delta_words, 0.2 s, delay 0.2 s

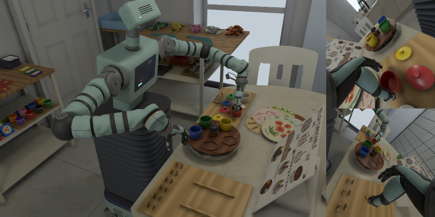R 4 696 837, 0 100 0, 86 0 51, 52, tips 13 7 105, 20 72 105, 5 72 105. L 342 819 1287, 0 100 0, 25 0 97, 68, tips 13 1 105, 20 -79 105, 6 -79 105. Base. Camera 1637, -4 53 85, 100 7 0

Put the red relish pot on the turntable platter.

R right 0 close 1t500500500i500500500m500500500 L down 27 tipaway 0 open 1t500500500i500500500m500500500
